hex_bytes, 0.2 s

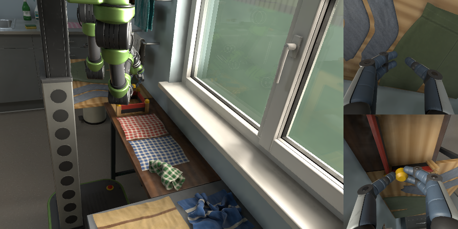R -169 678 1578, -14 98 17, -91 -6 -41, 17, tips 0 -17 144, 12 14 145, -12 19 146. L -486 650 1882, -1 100 -1, -56 0 83, 16, tips 0 17 146, 12 -15 146, -12 -15 146. Base. Camera 822, 5 48 88, 99 -10 0

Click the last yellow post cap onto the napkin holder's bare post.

7F68247F980A8027FEFCC80080080080080080080080080082380F7FF8047F7800E018008008008008008008008008005DF898805
